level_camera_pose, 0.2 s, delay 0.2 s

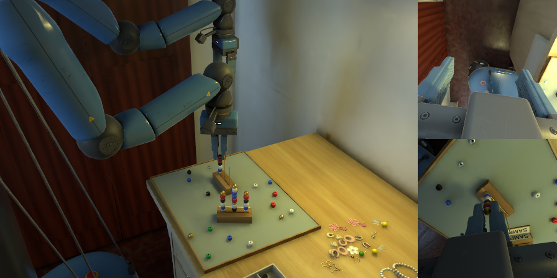R 13 596 918, 0 100 0, 99 0 -10, 11. L 37 498 1265, 0 100 0, 37 0 -93, 94. Base. Camera 695, -1 51 86, 100 3 0
R503649479500600500599500490011 L509625566500600500537500407094 B500500500

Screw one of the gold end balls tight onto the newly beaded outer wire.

R503649479500600500555500416009
